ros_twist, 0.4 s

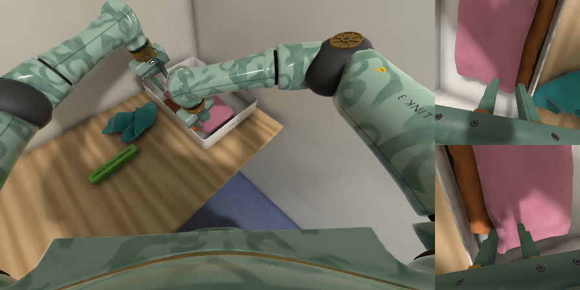R 520 42 45, 28 -10 -96, 64 -72 26, 33. L 651 176 101, 12 -21 -97, -64 73 -24, 30. Base. Camera 163 -2 484, 50 -2 -87, -3 -100 0

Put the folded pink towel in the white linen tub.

right_twist: {linear: {x: 0.009, y: -0.010, z: -0.002}, angular: {x: 0.03, y: 0.03, z: 0.00}}
right_gripper: {position: 0.024}
left_twist: {linear: {x: 0.000, y: 0.000, z: 0.000}, angular: {x: 0.00, y: 0.00, z: 0.00}}
left_gripper: {position: 0.030}
cmd_vel: {linear: {x: 0.000, y: 0.000}, angular: {z: 0.000}}
